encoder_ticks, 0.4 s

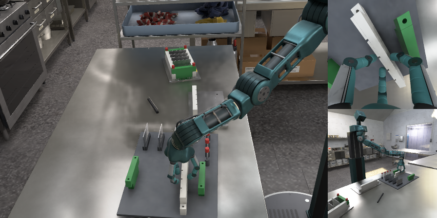R joints -38 56 30 -39 -93 -80, 555 285 65, 0 0 -100, -48 87 0, 36, tips 0 -24 152, 26 15 153, -22 12 152. Torso joints 709. Base. Camera 490 1200 953, 9 -83 -55, -100 -7 -6
1613,2682,2390,1599,995,1137,36,0,-24,152,26,15,153,-22,12,152,709,0,0,2048

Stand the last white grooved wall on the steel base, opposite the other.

1613,2682,2390,1599,995,1137,28,0,-18,152,26,15,152,-15,9,152,709,0,0,2048
